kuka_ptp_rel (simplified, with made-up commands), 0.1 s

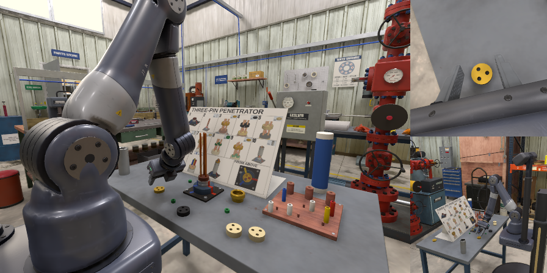R joints -4 40 127 94 43 19, 357 170 46, 17 69 -71, 97 -24 0, 52. Torso joints 421. Base. Camera -39 -364 319, 76 62 -18, 63 -78 -1

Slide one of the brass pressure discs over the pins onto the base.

PTP_REL {A1 -0.04, A2 2.16, A3 -0.10, A4 2.26, A5 0.17, A6 -3.03}
